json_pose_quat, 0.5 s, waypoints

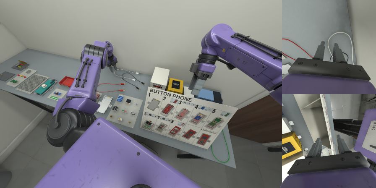R 465 -31 297, -49 -12 -86, -84 -22 50, 50. L 543 609 58, 0 0 -100, 95 -31 0, 30. Base. Head 32 56. Camera 110 38 653, 47 30 -83, 53 -85 0
{"right": {"position": [0.465, -0.031, 0.297], "rotation": [0.205, 0.765, -0.589, -0.160], "gripper": 0.050}, "left": {"position": [0.543, 0.609, 0.058], "rotation": [0.001, -0.810, -0.586, -0.001], "gripper": 0.030}, "base": [0.000, 0.000, 0.000], "head": [0.561, 0.978]}

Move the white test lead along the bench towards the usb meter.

{"right": {"position": [0.449, -0.034, 0.271], "rotation": [0.203, 0.762, -0.594, -0.158]}, "left": {"position": [0.540, 0.606, 0.027], "rotation": [0.001, -0.824, -0.566, -0.001], "gripper": 0.024}, "base": [0.000, 0.000, -0.001]}
